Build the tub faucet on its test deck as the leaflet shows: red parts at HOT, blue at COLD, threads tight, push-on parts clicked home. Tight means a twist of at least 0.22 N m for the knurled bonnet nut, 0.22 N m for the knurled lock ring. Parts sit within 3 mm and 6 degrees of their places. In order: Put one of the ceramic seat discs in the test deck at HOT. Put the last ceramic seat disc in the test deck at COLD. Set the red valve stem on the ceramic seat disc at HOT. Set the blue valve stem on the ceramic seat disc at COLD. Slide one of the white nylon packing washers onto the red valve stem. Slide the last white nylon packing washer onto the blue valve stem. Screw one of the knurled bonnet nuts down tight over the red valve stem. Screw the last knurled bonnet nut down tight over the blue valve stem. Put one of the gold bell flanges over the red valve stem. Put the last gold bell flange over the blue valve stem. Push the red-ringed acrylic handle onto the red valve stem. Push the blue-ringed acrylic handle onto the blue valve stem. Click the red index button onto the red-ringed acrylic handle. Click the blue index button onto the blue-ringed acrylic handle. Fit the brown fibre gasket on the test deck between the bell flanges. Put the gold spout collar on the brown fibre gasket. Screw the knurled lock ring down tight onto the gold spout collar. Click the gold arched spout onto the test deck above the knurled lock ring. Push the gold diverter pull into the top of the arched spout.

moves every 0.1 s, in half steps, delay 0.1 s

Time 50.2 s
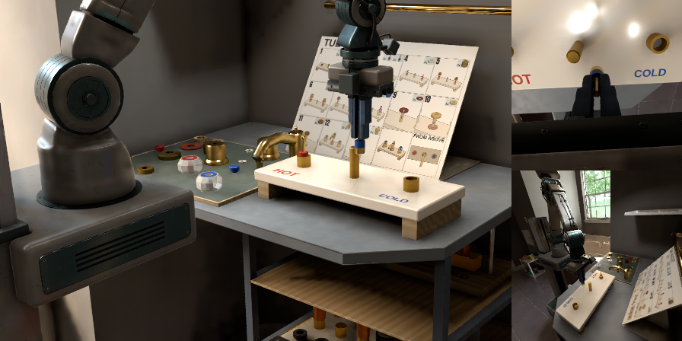C518 R550592568500600500574500433007e484480548

R565516462501504498500
R541520476
R517514491498502499500
hold
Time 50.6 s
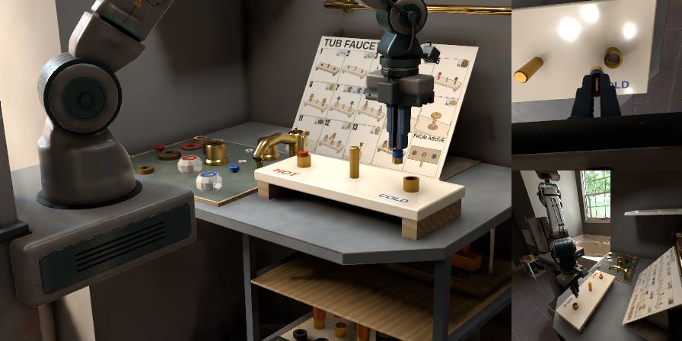C518 R562595561500600501572501431007e491486546

R499500502
hold
R503502500
R513508493
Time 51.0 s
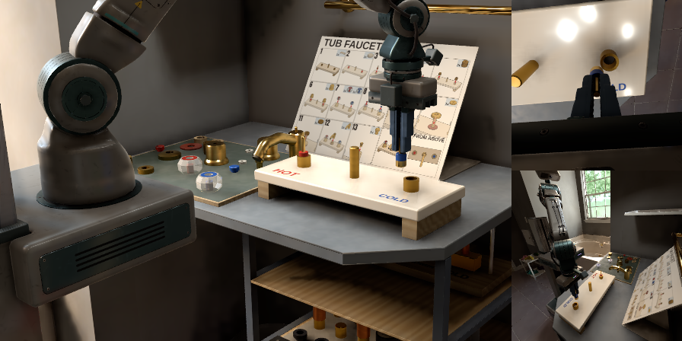C518 R562595561500600500572500430007e491486547

R524516486
R524524486
R515526491
R504524498500500500500
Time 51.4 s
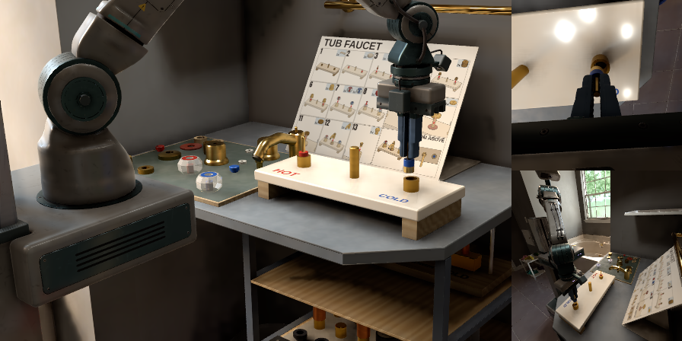C518 R566599558500600500572500431007e495489546

R500518500
R500510500
hold
hold
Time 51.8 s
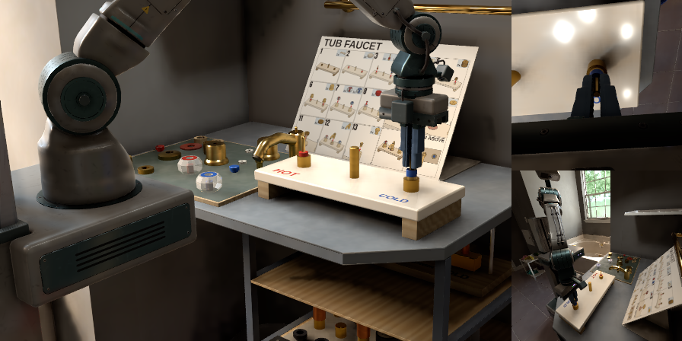C518 R566602558500600500572500431007e497491547

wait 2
R498506499
R498512499
R500512500
R502508501
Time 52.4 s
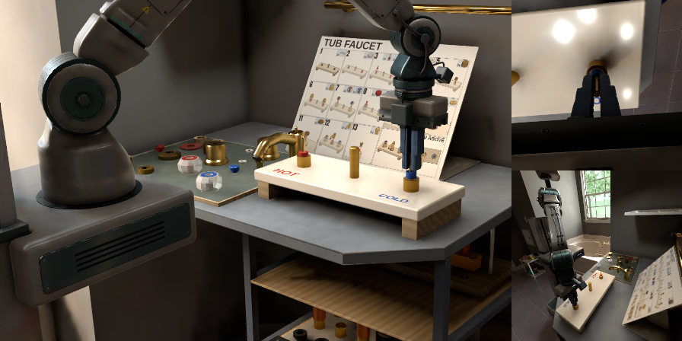C518 R566604558500600500572500431007e497491547

hold
R500502500500500500518
hold
hold
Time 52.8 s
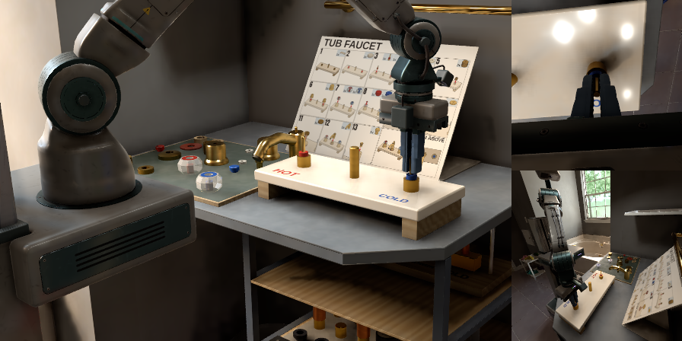C518 R566604558500600500572500431021e498492547

hold
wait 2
R500474500
R498446503
R486424522
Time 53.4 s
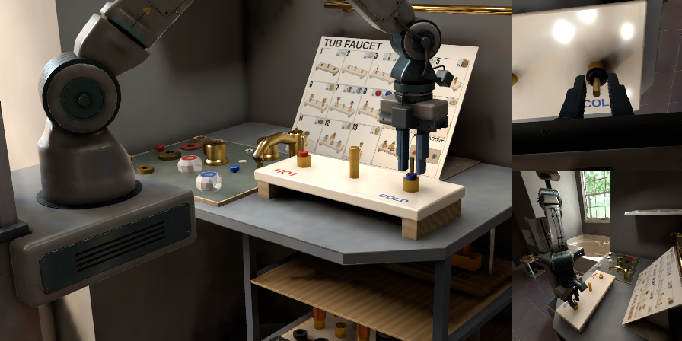C518 R566601558500600500572500431025e495489546

R470428545499498502510
R456452570499496502500
R447478585500496500500
R443496593500496500500
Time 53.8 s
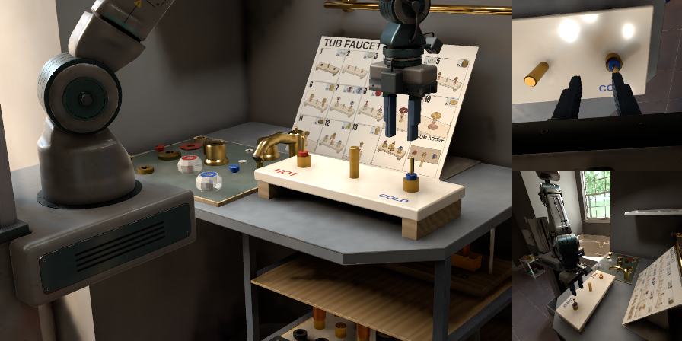C518 R560589569500600500573500432035e487483550

R444500595500496500500
R445502597500494500500
R448504596
R448508596502496501500
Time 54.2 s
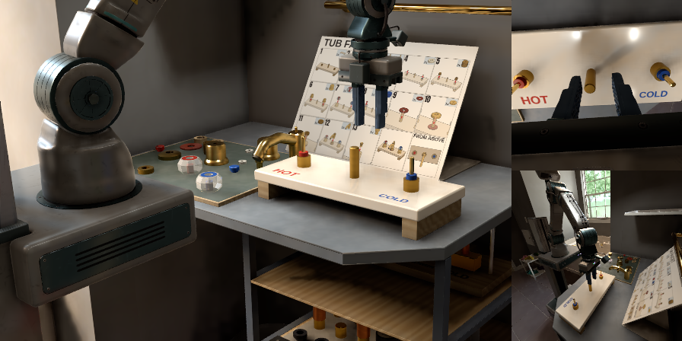C518 R549589588500600500575500434035e481482558

R450510598502496501500
R450512598500496500500
R451512599500496500500
R451516599500496500500
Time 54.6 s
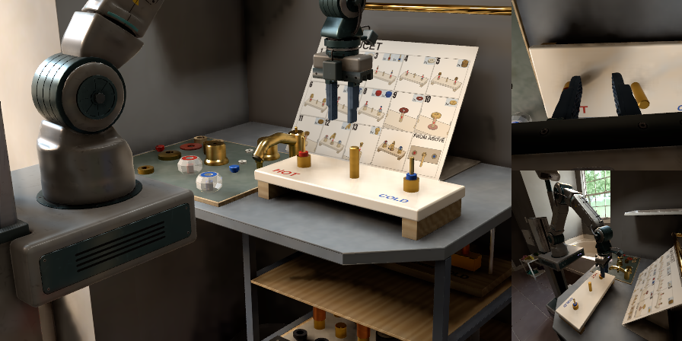C518 R538591608500600500577500436035e478485567

R452516597500496500500
R452518597500496500500
R451518599
R450522598500496500500
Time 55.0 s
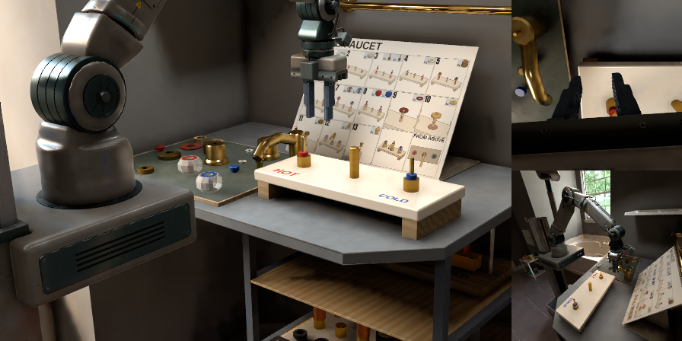C518 R529595628500600500579500438035e475490578

R448522596500496500500
R449524595502496501500
R448526594502496501500
R447530591500496500500
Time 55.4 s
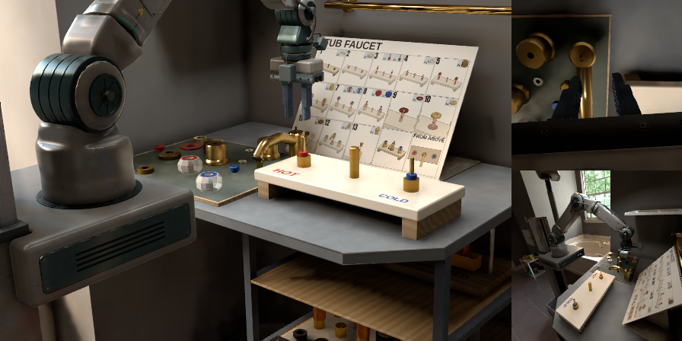C518 R518600648500600500580500440035e472499589

R443530587501496498500
R435534581501494498500
R430536574
R427540565500496500500
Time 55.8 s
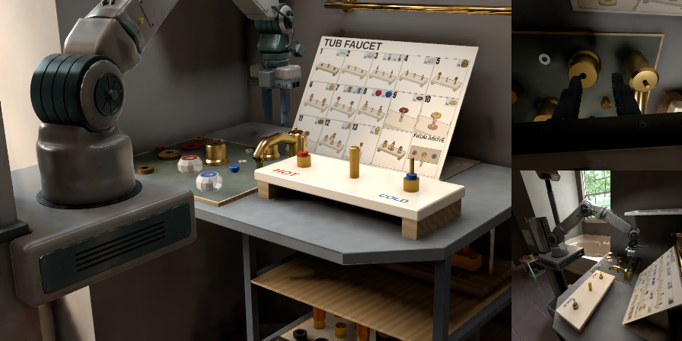C518 R506606666500600500582500443035e467508599

R431542556502496501500
R451540538502496501500
R471534521
R489520507
